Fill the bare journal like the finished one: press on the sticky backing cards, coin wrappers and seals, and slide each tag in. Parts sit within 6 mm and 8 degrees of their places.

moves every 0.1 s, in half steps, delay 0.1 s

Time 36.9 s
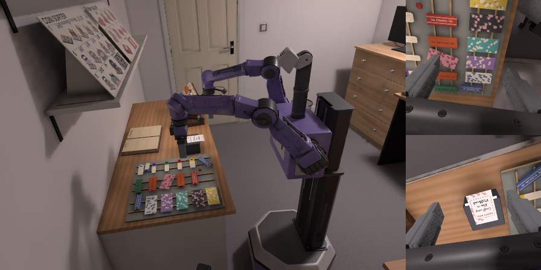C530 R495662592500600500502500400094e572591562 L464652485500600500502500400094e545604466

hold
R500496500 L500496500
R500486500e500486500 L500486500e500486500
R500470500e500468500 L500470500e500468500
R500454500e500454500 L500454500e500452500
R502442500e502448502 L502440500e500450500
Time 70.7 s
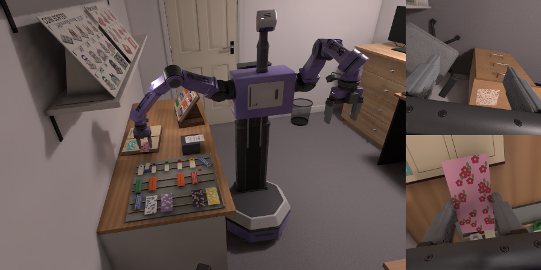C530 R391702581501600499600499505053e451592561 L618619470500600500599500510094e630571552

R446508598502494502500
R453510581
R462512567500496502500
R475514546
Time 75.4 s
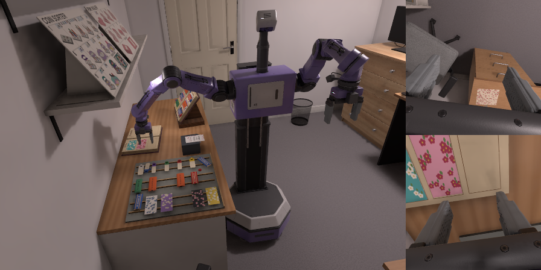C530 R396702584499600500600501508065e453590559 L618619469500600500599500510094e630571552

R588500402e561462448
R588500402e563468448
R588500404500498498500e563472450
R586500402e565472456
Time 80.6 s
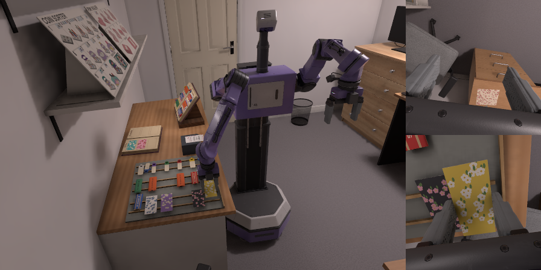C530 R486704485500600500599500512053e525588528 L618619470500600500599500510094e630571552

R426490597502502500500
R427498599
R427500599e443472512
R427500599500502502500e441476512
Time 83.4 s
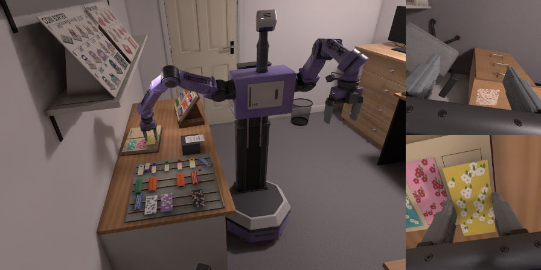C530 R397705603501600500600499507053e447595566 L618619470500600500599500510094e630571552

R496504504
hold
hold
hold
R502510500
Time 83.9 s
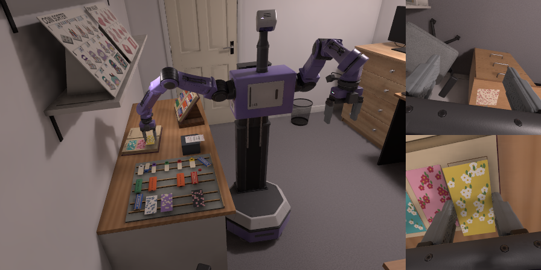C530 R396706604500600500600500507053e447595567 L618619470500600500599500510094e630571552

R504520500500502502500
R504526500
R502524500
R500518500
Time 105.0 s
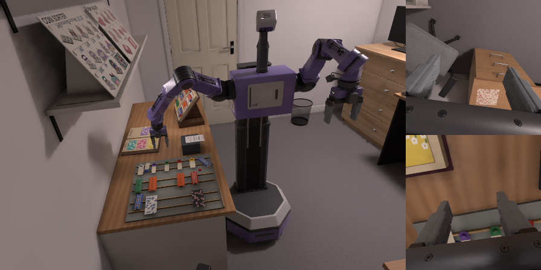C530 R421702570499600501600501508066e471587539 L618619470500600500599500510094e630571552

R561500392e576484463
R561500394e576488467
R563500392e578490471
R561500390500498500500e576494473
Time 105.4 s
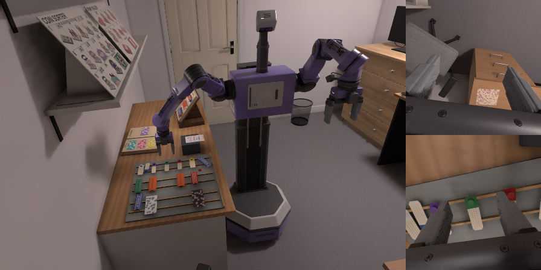C530 R432702550500600500600500509066e486585533 L618619470500600500599500510094e630571552

R561500390e576498475
R561498392e575502479
R561500392e573506481
R563500392498498498500e569510485
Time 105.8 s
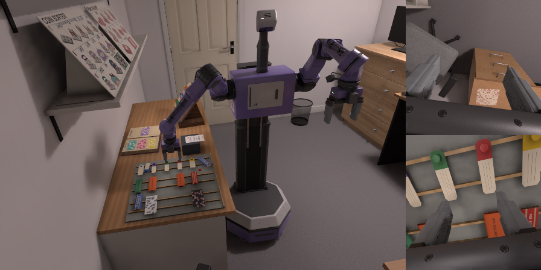C530 R443702530499600501600501510066e500585528 L618619470500600500599500510094e630571552

R561500392e565514486
R561498392
R561498390
R561500390500498500500
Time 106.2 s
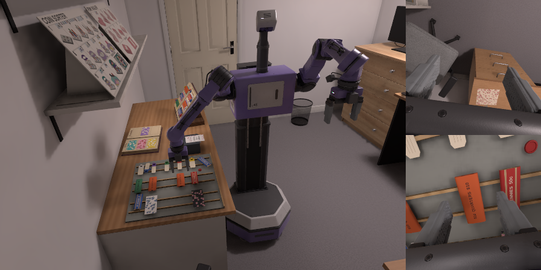C530 R454702510500600500599500511066e512588526 L618619470500600500599500510094e630571552

R561500392e547528489
R561502392e543532489
R559504398e535532490
R554504406e523530488
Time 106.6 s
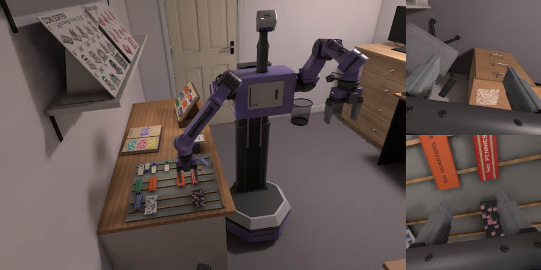C530 R466703490500600501599500511066e520594524 L618619470500600500599500510094e630571552

R545506423e515528489
R536508435498498498500e509524491
R525508454
R516508469
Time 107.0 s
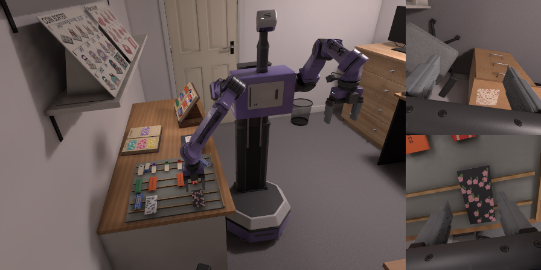C530 R473704477500600500599500512066e522598522 L618619470500600500599500510094e630571552

R507506485
hold
hold
hold
R500518502500500500496
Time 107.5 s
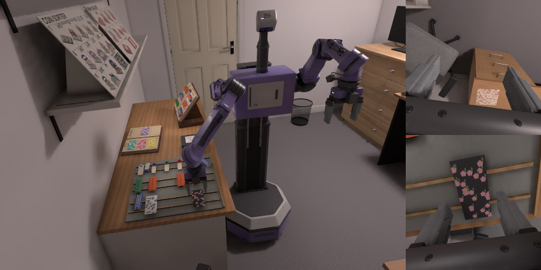C530 R474705475500600500599500512066e522599522 L618619470500600500599500510094e630571552

R502536504
R502548504
R500542500
R498532500
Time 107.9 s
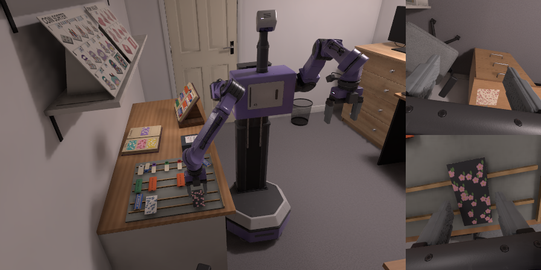C530 R474711476500600500599499512062e521603520 L618619470500600500599500510094e630571552

R500522500
R500512502
R500506500
R500502500
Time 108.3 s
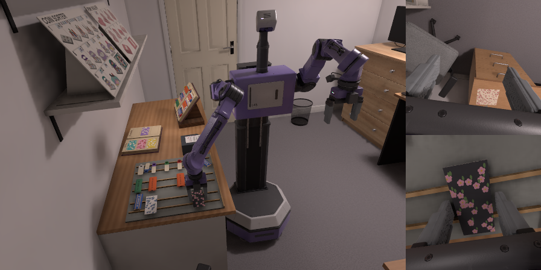C530 R474715476500600500599500512062e520605519 L618619470500600500599500510094e630571552

hold
hold
R500500500500500502489
hold
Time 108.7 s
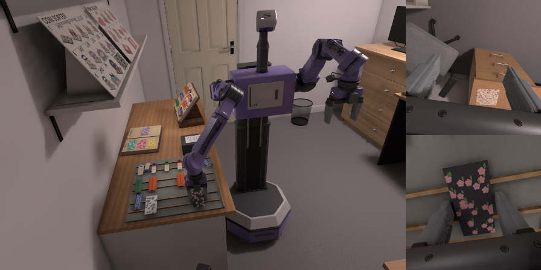C530 R474715476500600500599500512061e520605519 L618619470500600500599500510094e630571552

hold
hold
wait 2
R500484500
R498468504e509480507
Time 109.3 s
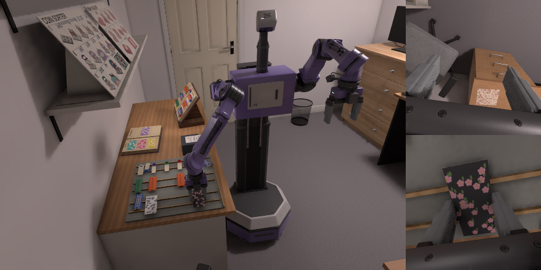C530 R474715476500600500599500512053e520605520 L618619470500600500599500510094e630571552

R491450515e509464513
R478442536e505454518
R460446563500502498500e497448520
R444458588
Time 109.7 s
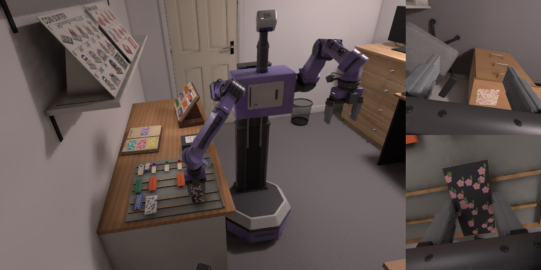C530 R471706479499600500599501512053e521597522 L618619469500600500599500510094e630571552

R435478605
R431490609e461466513
R431498611e457474509
R433500613500502502500e453478509
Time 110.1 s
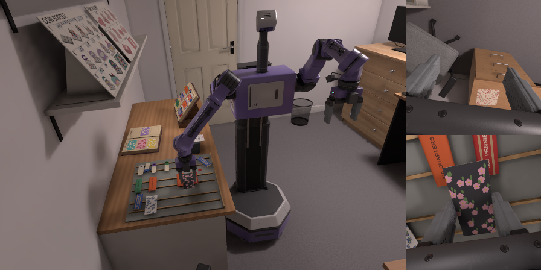C530 R460702498501600499599499511053e514590525 L618619470500600500599500510094e630571552

R435500613e445478512
R438500614e443482512
R438500614502500500500
R438500614502502500500
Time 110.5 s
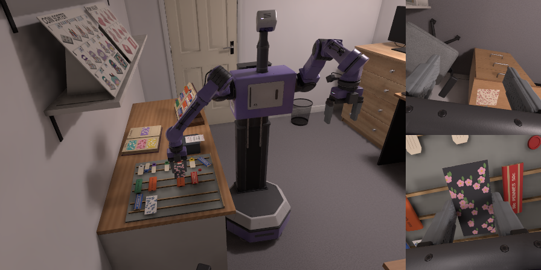C530 R448702519500600499599500511053e504586527 L618619470500600500599500510094e630571552

R440500616
R440500616e427494521
R442500616e427500523
R444500616e428504525
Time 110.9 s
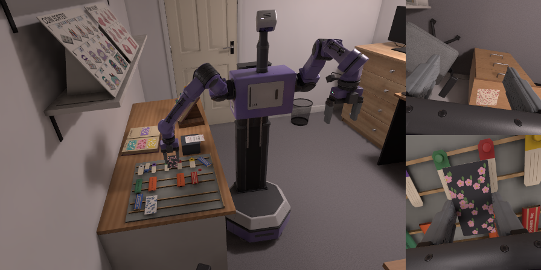C530 R436702540500600500600500510053e489585532 L618619470500600500599500510094e630571552

R446500618e424504531
R446500618500502500500e424508533
R446500618
R446500620
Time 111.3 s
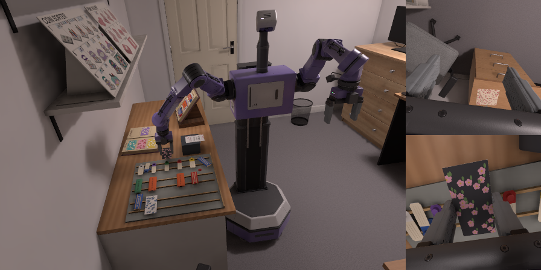C530 R426702562501600499600499509053e475586538 L618619470500600500599500510094e630571552

R450500620502502502500
R450500620e431524545
R452498620e433528547
R452498622e433532551
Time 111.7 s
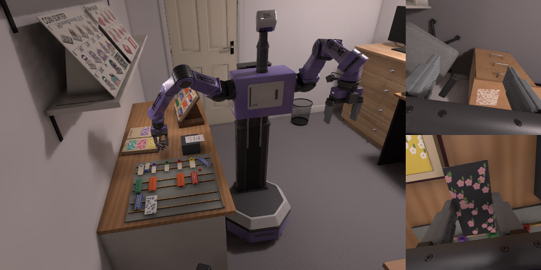C530 R417702584500600500600500508053e462589547 L618619470500600500599500510094e630571552

R454500621500502500500e436534556
R454500623e438540560
R456500623
R456500623
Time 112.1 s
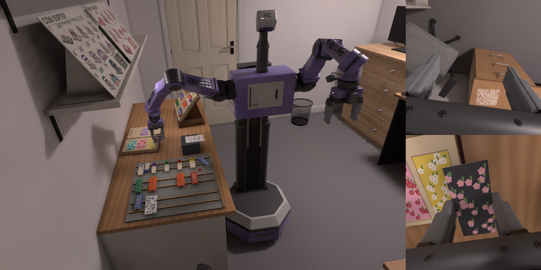C530 R408702606501600500600499508053e450597558 L618619470500600500599500510094e630571552

R458500623
R460502621502502502500
R464504615
R467508606
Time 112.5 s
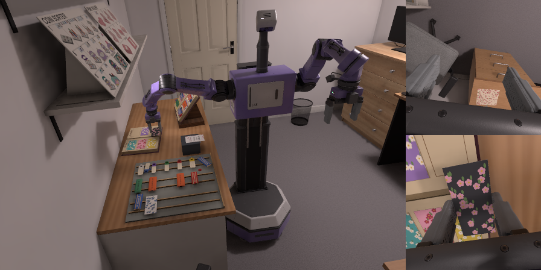C530 R400703629501600500600499507053e441607571 L618619470500600500599500510094e630571552

R472510590
R479512572
R485514549
R490514531
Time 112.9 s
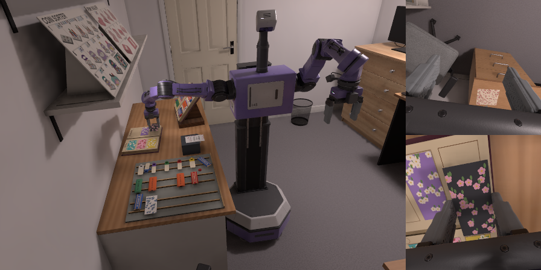C530 R396705645501600500600499507053e437618580 L618619470500600500599500510094e630571552

R495510514
hold
hold
R500500500
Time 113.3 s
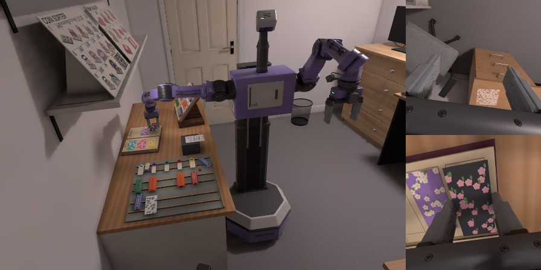C530 R395706647500600500600500507053e437620582 L618619470500600500599500510094e630571552

hold
R500502500
R500510500500502500500
R498518498
R498524498
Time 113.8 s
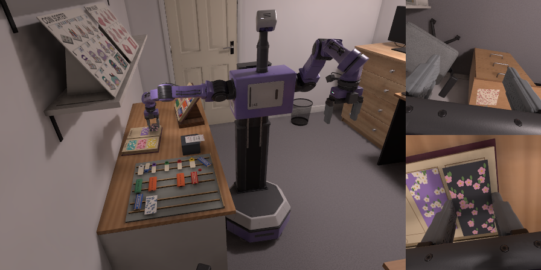C530 R395708647500600500600500506053e437620582 L618619470500600500599500510094e630571552

R498524500
R500518500
R502512500
R502506500
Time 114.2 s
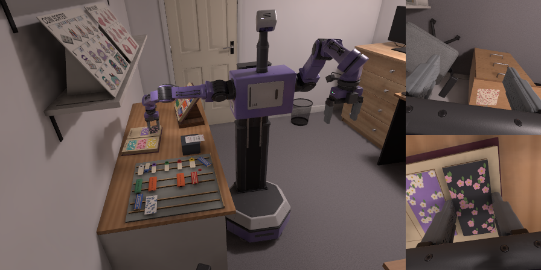C530 R394712647500600500600500506053e437622583 L618619470500600500599500510094e630571552

R500504500498500500504
hold
hold
R500494500
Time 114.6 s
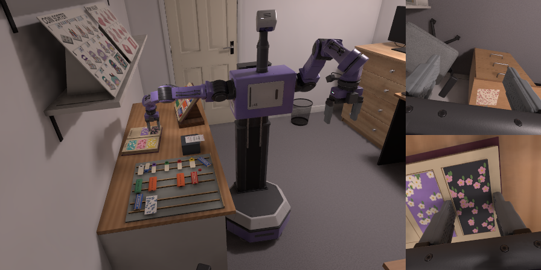C530 R394712647500600499600500506057e437623584 L618619470500600500599500510094e630571552

R500490500
R500490502
R500494502
hold
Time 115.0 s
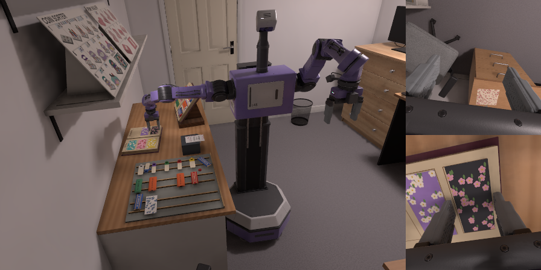C530 R394711647500600499600500506057e437622583 L618619470500600500599500510094e630571552

hold
R500498500502500500478
hold
R502500500500500500500
R502500500
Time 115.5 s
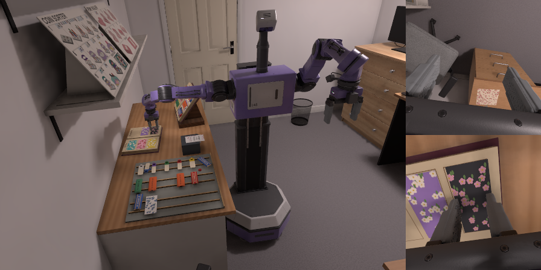C530 R394710647500600500600500506035e437622583 L618619470500600500599500510094e630571552

R502502500
R500506500
R500512500
R500512500
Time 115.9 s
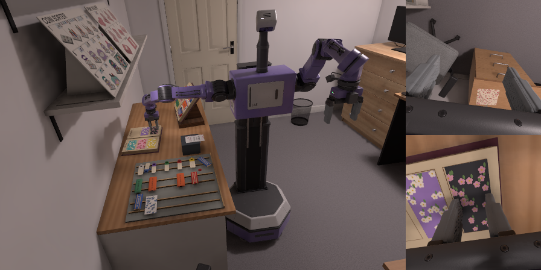C530 R394711647500600500600500506035e437622584 L618619470500600500599500510094e630571552

R500508500
R500506500
hold
hold
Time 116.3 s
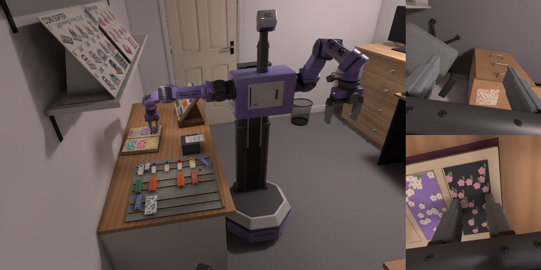C530 R394712647500600500600500506035e437623584 L618619469500600500599500510094e630571552

R500492500
R500476496500500500531
R503458478
R507450451
R512456417
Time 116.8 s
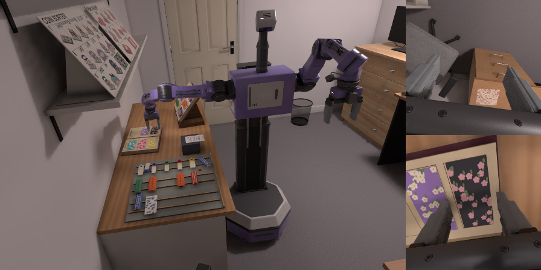C530 R395706644500600500600500506066e438617580 L618619470500600500599500510094e630571552

R517470391
R518484375
R517494371500498498500
R517498371
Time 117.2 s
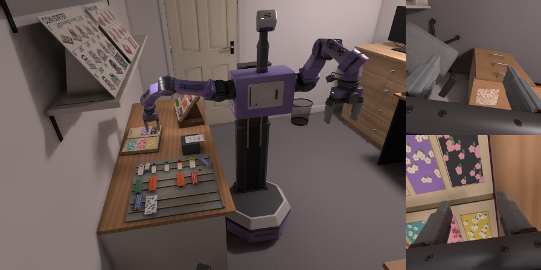C530 R398702623499600500600501506066e443603567 L618619469500600500599500510094e630571552

R517500371
R517500371
R517500371500498500500
R517500371e548474443
